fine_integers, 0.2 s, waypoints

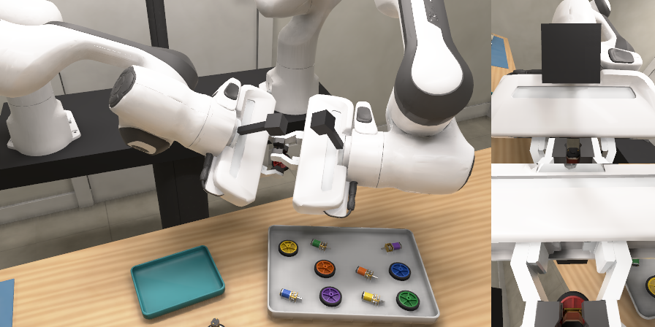R 623 102 131, 16 83 -53, 77 -44 -45, 33. L 640 97 166, -49 -87 -2, -78 43 45, 11. Camera 1208 -126 596, -77 22 -60, 28 96 0
62265,10155,13113,-20350,-8716,-6916,3271,63997,9718,16597,11090,-11600,4578,1052

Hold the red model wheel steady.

62255,10154,13100,-20437,-8722,-6928,0,63782,9471,16351,10980,-11606,4522,0
